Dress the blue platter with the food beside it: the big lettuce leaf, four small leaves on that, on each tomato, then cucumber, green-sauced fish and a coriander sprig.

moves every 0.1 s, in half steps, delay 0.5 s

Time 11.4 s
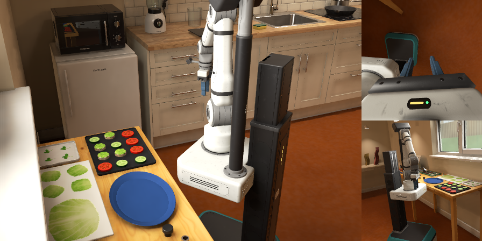C527 R528684686500600501533499594036e544569612

R404506437499488502500
R408504434499488502500
R410504429497488501500
R418504421497488501500
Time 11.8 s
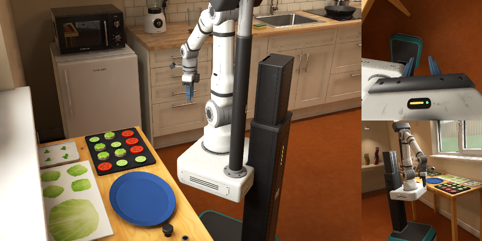C527 R509684673500600501525499597036e544568607

R426506414499486502500
R434504407499486502500
R442504402499488502500
R443504400500488500500
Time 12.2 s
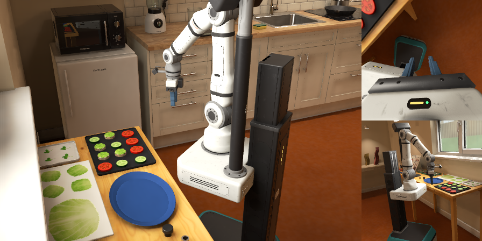C527 R490685659500600501516499599036e542568608

R445506399500488500500
R443506400497486501500
R443504400497486501500
R443504400497488501500
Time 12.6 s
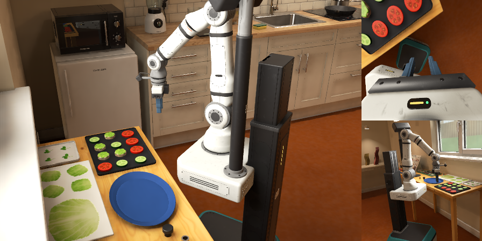C527 R475686641500600501507499600036e539569607

R443504398497488501500
R445506399497488501500
R443504398499488502500
R443504400499488502500
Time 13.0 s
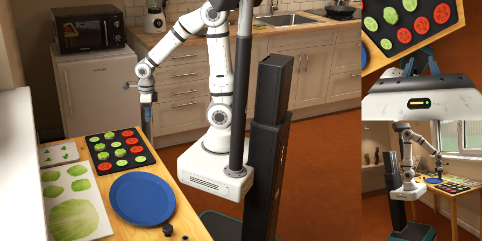C527 R464688620500600501497499600036e533569606

R443504400498486499500
R443506400498486499500
R442506397497488501500
R442506397499488502500
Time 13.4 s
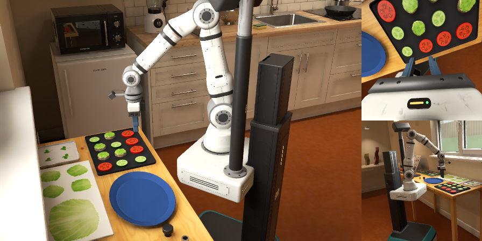C527 R453689599500600501489499599036e523571602

R443504398499488502500
R443504398498486499500
R443504400498488499500
R443506400499488502500
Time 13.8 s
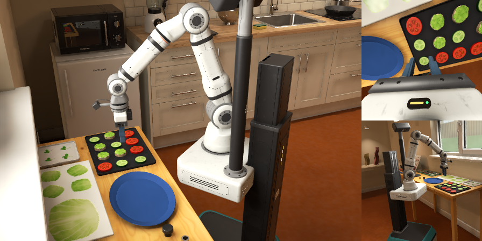C527 R441690578500600501479499598036e512575595

R443506398499488502500
R443504398497490501500
R443506400498494499500
R445508404
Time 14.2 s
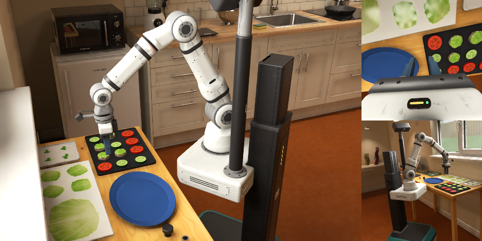C527 R428691555501600500470500595036e500581585

R451508409499498502500
R460514424
R469518445
R482522469
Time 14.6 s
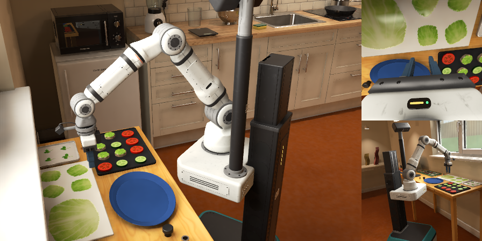C527 R418692536500600500463500593036e490591573

R493518487
R499510497
R500504500
hold
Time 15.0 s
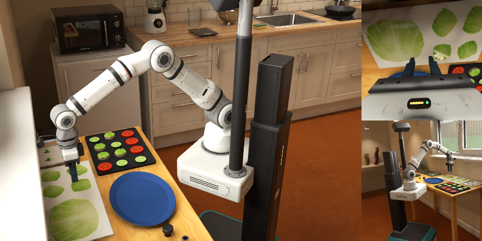C527 R409694519500600500462500593036e482602564

hold
R500518496
R499540488
R497562483
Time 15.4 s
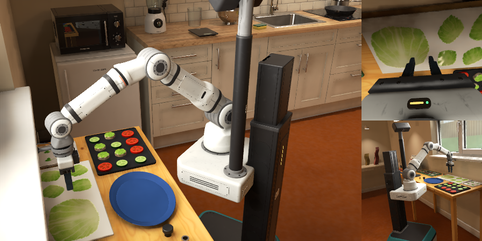C527 R408697516500600500462500593036e481604563

R498572481
R500568487500498500500
R500556491
R499534497
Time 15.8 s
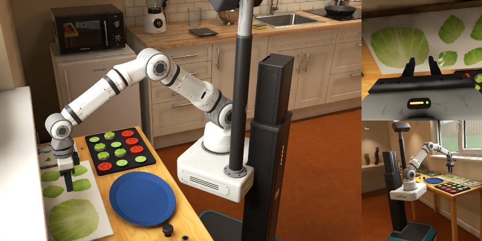C527 R408701515500600500462500593036e480606562

R501520498
hold
hold
R500506500500500500490
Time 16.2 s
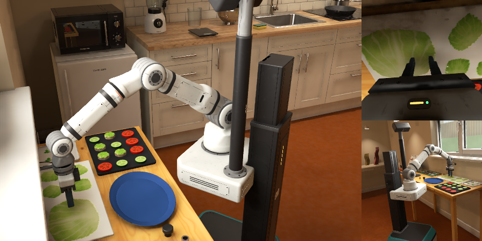C527 R407715512500600500462500592036e476613558

R500508500500500500490
R502508501501500498490
R502508501503500499490
R502508501503500499490
R502508501500500500490
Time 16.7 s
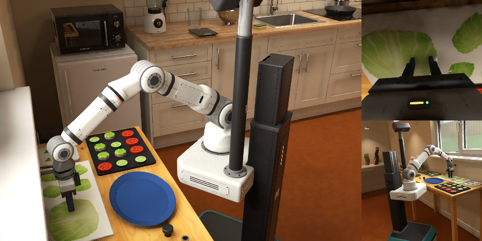C527 R407717512500600500462500592036e476614558

R501508503500500500490
R501506503501500498491
R502494501503500499492
R504478497503500499495
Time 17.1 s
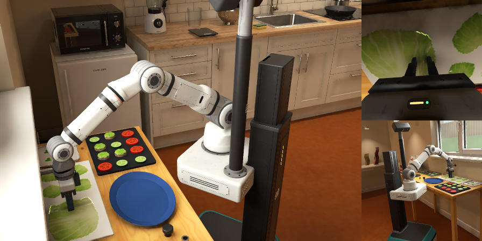C527 R407717512500600500462500592026e476614557

R510452485500500500500
R516430472
R524416461
R529414454
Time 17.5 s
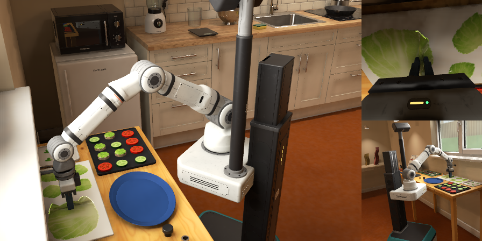C527 R407717512500600499462500592008e476614558

R532412449
R536412451
R544414452
R551418456
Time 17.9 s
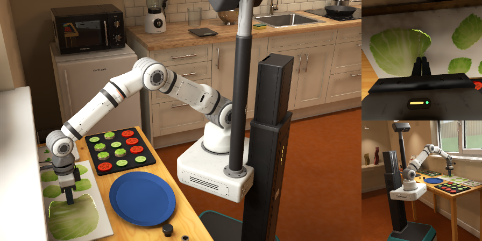C527 R410706508500600500462500592003e480609557

R563426460
R572436462500500500500
R587458469
R597478477
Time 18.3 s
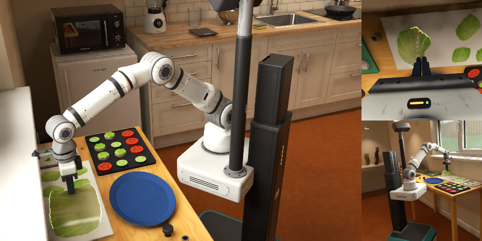C527 R417688498500600500462500592003e487603555

R603494482
R606500484
R606504485
R606502485
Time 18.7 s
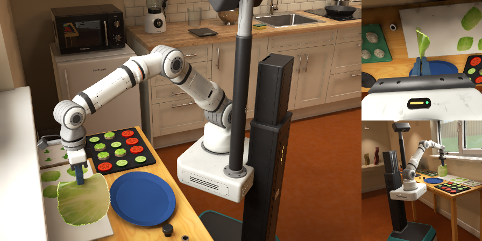C527 R430673490500600500462500592003e497596554

R606502485
R604502485
R596504487
R584504488
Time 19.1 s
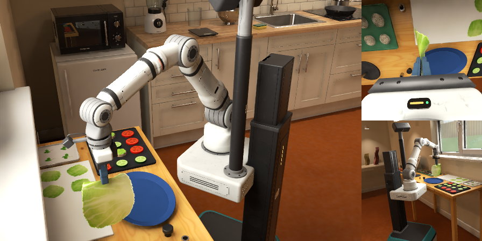C527 R452672486500600500462500592003e509588556

R565502490
R548500493
R524500496
R509500500500500500500
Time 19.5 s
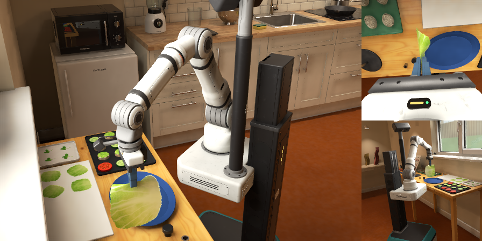C527 R473673482500600500462500592003e520583558

hold
hold
hold
R499514497
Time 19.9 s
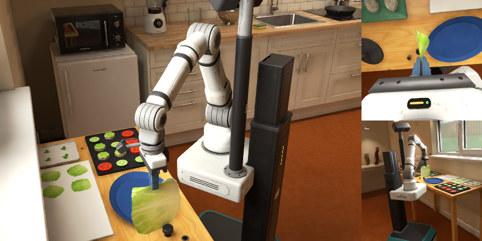C527 R486673481500600500462500592003e524581559

R500526496
R501534494
R501532498
R496522513
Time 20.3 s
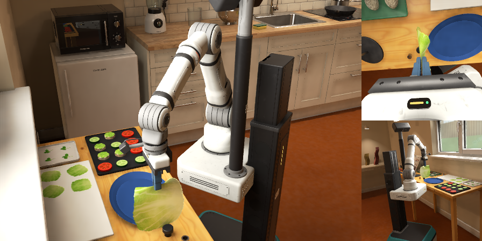C527 R486673481500600500462500592003e524581559

R487512531
R479510552
R473516567
R471524573
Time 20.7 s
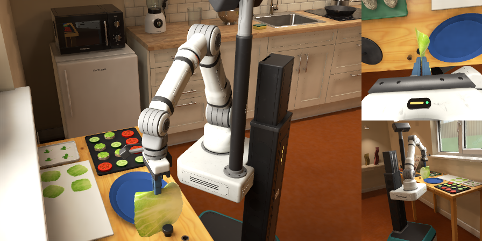C527 R486679480500600500462500592003e523583557

R471530573
R472536569
R472538569
R473538567
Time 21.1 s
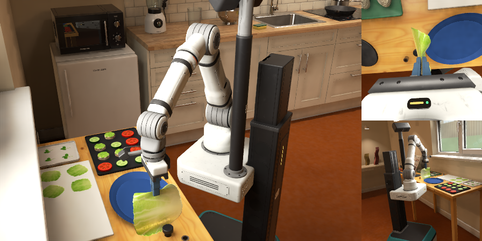C527 R483682487500600500462500592003e522581562

R473538567
R473540567
R473540567
R473540567500500500500
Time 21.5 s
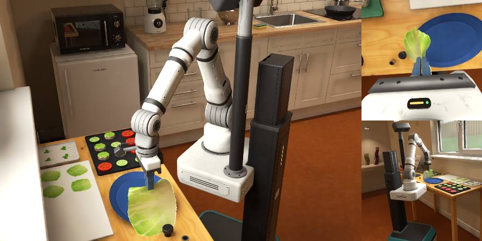C527 R477689502500600500462500592003e520579567

R473538567
R473538567
R474538565
R479534556
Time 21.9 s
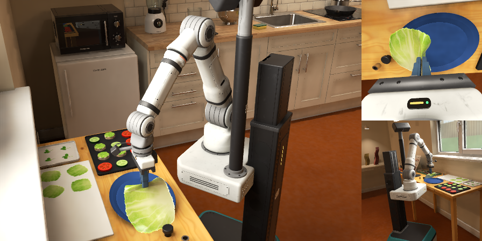C527 R471697516500600500462500592003e517578571

R482528545
R490528524
R497530505500500500500
R505532489
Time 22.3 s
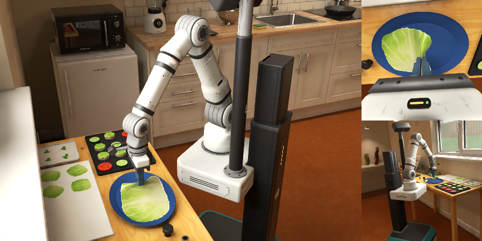C527 R466705530500600500462500592003e512579574

R506528483
R504524487
R504518493
R501510498
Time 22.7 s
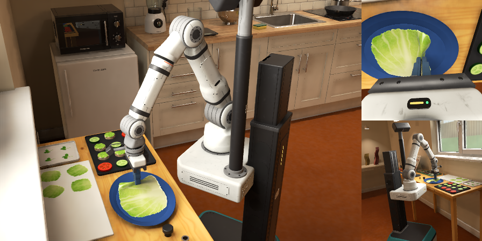C527 R463712537500600500462500592003e508581574

hold
hold
hold
hold
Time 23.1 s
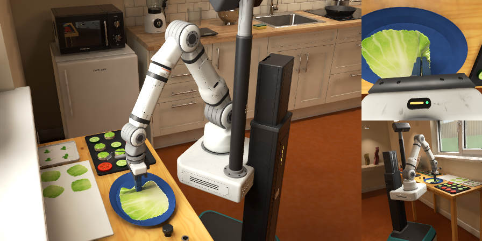C527 R463717535500600500462500592003e506583570

R500508504
R498508508500500500535
R496506513
R496508518501500498500
R495508520
R494504517
R496504513
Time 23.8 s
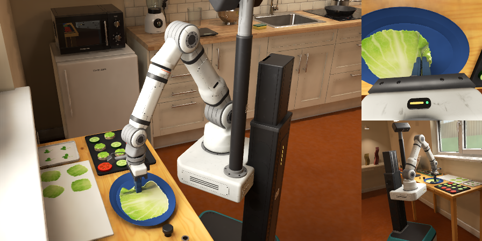C527 R463717535499600500462500592003e506583570

R497504510
hold
hold
hold
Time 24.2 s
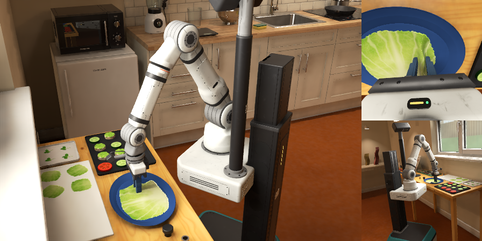C527 R462718538500600500462500592029e505583572

R499482502
R497458501
R488428501
R472416502500500500497
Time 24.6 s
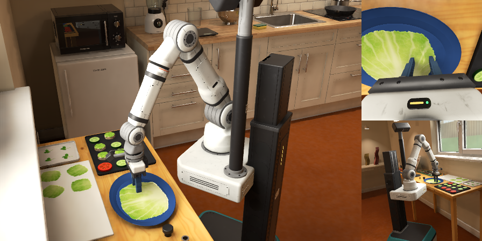C527 R462718540500600500462500592038e505583573

R442428505
R412456506
R394482506
R390494506
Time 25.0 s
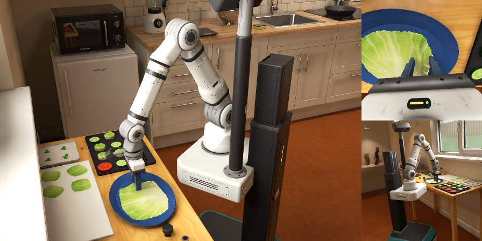C527 R461712540500600500462500592038e509580576

R391498508
R391502508
R394502507
R399504506
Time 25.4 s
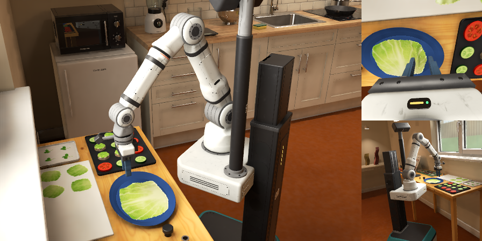C527 R448699541500600500462500592035e505580579

R417510506
R437518505
R466520501
R487518500
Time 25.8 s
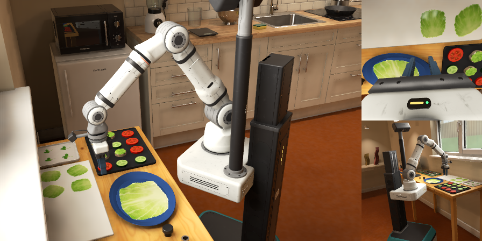C527 R425699542501600500462500592035e492588577

R500510500
R502504501
hold
hold
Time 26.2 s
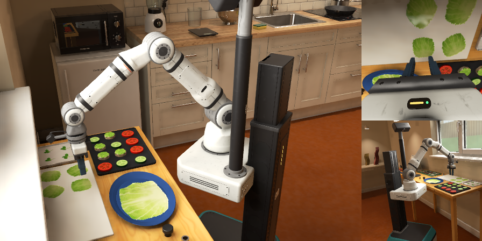C527 R409702543501600500462500592035e482596576

R500514500
R499528502
R501544503
R501550503
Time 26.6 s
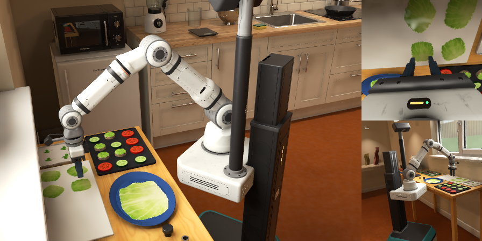C527 R409704543500600500462500592035e482596576

R501548503
R499538502
R500524500
R500514500
hold
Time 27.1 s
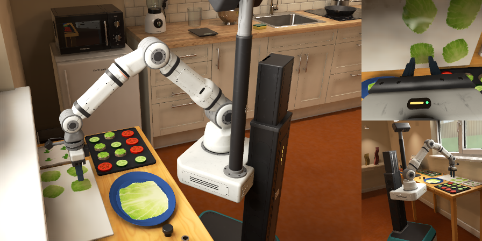C527 R409710544500600500462500592035e479599575

R500508500
hold
hold
R500506500500500500490
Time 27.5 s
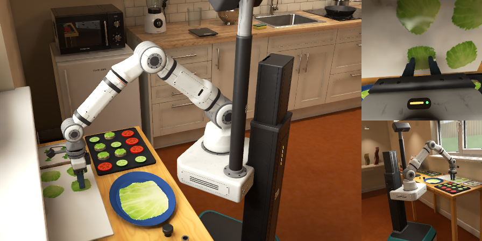C527 R409717544500600500462500592035e477602574

R500506500500500500490
R500506500500500500490
R502506501501500498490
R502506501501500498490
R500506500500500500490
R500506500500500500492
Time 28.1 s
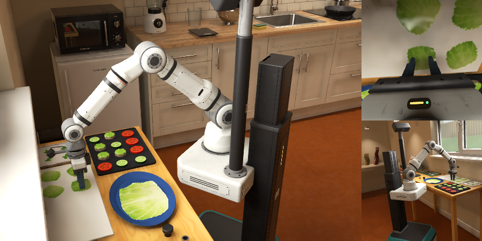C527 R409717544500600499462500592028e477602574

R500504500500500500495
R502492501
R502476501
R500458500
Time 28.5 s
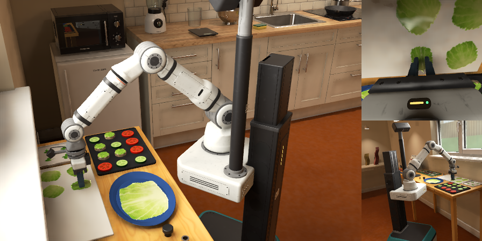C527 R409717544500600500462500592012e477602574

R500452500
R500460500
R500472500
hold
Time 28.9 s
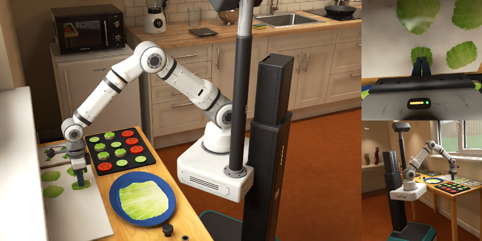C527 R409716544500600500462500592003e478601574

R500494500
hold
hold
R522490491
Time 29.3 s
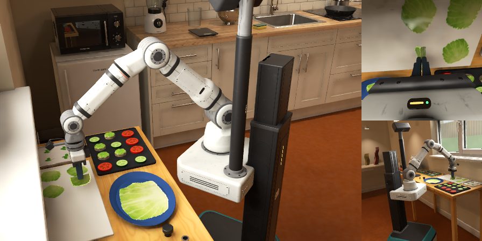C527 R409707544500600499462500592003e481597576

R546482480
R573474469
R589476464
R600482460
R603490460
